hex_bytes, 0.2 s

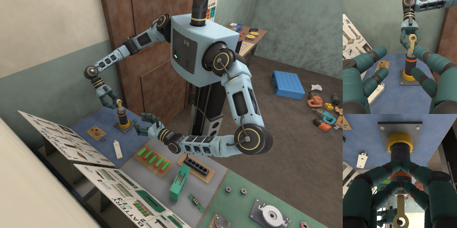R -325 681 775, 50 79 -36, 59 0 81, 0, tips 19 -5 130, 19 8 131, -19 12 131, -19 -9 131. L -137 596 577, -80 0 60, 60 0 80, 36, tips 18 26 131, 19 -26 131, -19 -26 131, -19 26 131. Base. Camera 1675, 1 69 72, 100 -2 0

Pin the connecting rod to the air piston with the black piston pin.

7CF7F9825800800800FFF800800800800800800800800800800800800800800800800800800AEC800800800800800800800800800800800800800800800
